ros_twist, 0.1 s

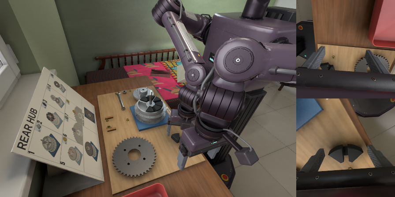R 348 124 40, 0 0 -100, -88 47 0, 96. L 421 298 169, 0 0 -100, 100 1 0, 89. Base. Camera 633 459 552, -28 -74 -61, -94 34 2

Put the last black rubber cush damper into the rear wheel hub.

right_twist: {linear: {x: 0.000, y: 0.000, z: 0.000}, angular: {x: 0.00, y: 0.00, z: 0.00}}
right_gripper: {position: 0.065}
left_twist: {linear: {x: 0.000, y: 0.000, z: 0.000}, angular: {x: 0.00, y: 0.00, z: 0.00}}
left_gripper: {position: 0.089}
cmd_vel: {linear: {x: 0.000, y: 0.000}, angular: {z: 0.00}}
